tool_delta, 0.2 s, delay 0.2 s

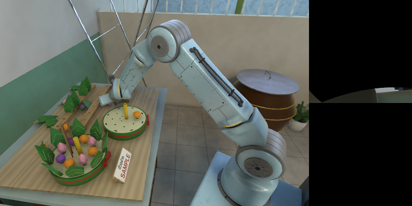R -220 498 761, -46 67 59, -79 1 -62, 32. Base. Camera 547, 0 56 83, 100 -1 0

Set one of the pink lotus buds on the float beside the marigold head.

R501501524501500501500 B500500500
